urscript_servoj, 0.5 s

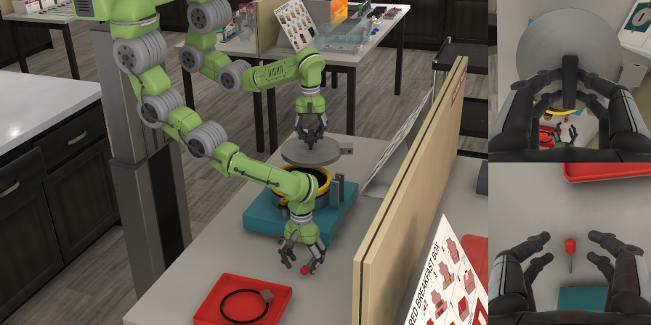R joints 6 16 34 34 149 100 -37, 577 -251 47, 0 0 -100, -100 0 0, 53, tips 18 -35 147, 18 35 146, -18 35 146, -18 -35 146. L joints -11 -26 86 54 116 152 -34, 461 130 251, 0 1 -100, 95 33 0, 15, tips 18 16 146, 18 -16 146, -18 -16 146, -18 16 145. Torso joints 847. Base. Camera 1077 -1464 1092, -42 77 -48, 89 44 -7
servoj([0.1091, 0.2755, 0.5952, 0.5859, 2.6050, 1.7470, -0.6509]) # right
rq_move(147) # right
set_thumb([0.018, -0.035, 0.147]) # right
set_index([0.018, 0.035, 0.146]) # right
set_middle([-0.018, 0.035, 0.146]) # right
set_ring([-0.018, -0.035, 0.146]) # right
servoj([-0.1843, -0.4471, 1.5053, 0.9388, 2.0163, 2.6589, -0.6009]) # left
rq_move(224) # left
set_thumb([0.018, 0.016, 0.146]) # left
set_index([0.018, -0.016, 0.146]) # left
set_middle([-0.018, -0.016, 0.146]) # left
set_ring([-0.018, 0.016, 0.145]) # left
set_torso([0.847])
set_base([0.000, 0.000, 0.0000])

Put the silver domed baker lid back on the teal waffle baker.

servoj([0.1091, 0.2665, 0.6059, 0.5918, 2.6013, 1.7564, -0.6551]) # right
rq_move(146) # right
servoj([-0.3937, -0.3522, 1.4576, 0.8625, 2.0953, 2.5771, -0.6335]) # left
rq_move(254) # left
set_thumb([0.018, -0.012, 0.130]) # left
set_index([0.018, 0.023, 0.121]) # left
set_middle([-0.018, 0.023, 0.122]) # left
set_ring([-0.018, -0.022, 0.121]) # left
set_torso([0.846])
set_base([0.000, 0.000, 0.0001])
